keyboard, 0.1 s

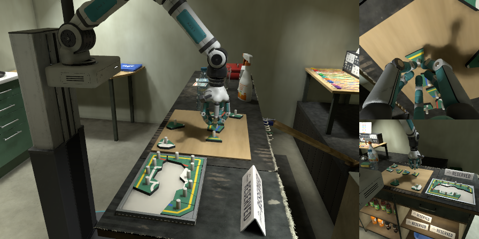R 141 417 1007, 0 100 -1, 1 1 100, 24, tips 0 -20 147, 19 -6 147, 12 16 146, -12 16 147, -19 -6 146. Base. Camera 505, 0 38 93, 100 0 0

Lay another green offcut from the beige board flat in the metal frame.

-
